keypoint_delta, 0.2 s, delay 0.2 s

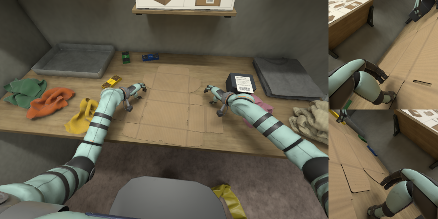R 231 548 455, -17 91 38, -37 -42 83, 53, tips 13 7 105, 18 72 106, 3 72 105. L -128 550 482, 24 91 35, -53 42 -74, 31, tips 14 -18 105, 18 -61 105, 3 -61 105. Base. Head 6 49. Camera 1374, -1 83 56, 100 1 0

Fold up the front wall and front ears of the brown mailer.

R499501499501501497498497504t500500500i500500500m500500500 L497495502497503494504498503t499506500i500500500m500500500 E500500
